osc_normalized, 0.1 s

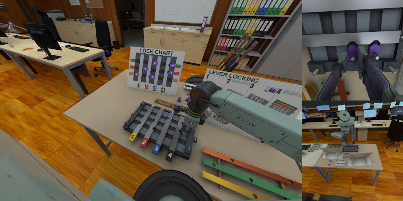R 548 -4 53, 0 0 -100, 100 -5 0, 20. Base. Camera 230 37 514, 65 32 -68, 44 -90 0

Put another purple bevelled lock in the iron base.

[-0.014, 0.000, 0.067, 0.000, 0.000, 0.000, 0.53, 0.000, 0.000, 0.000]
